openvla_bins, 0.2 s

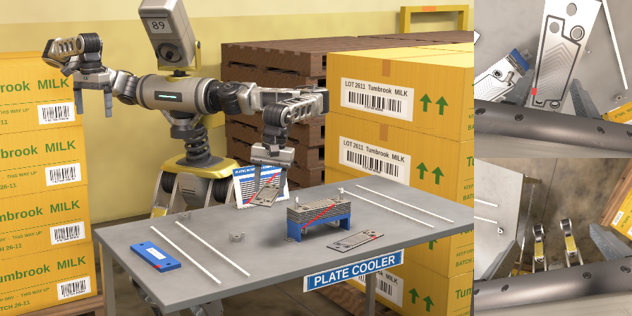R -442 -143 1903, 2 97 25, -85 -11 51, 110. L 88 86 1691, -8 96 27, -96 -15 24, 57. Base. Camera 658, -2 -97 -25

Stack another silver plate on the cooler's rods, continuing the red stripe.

128 128 128 128 128 128 255 163 114 137 126 176 135 90 128 128 128
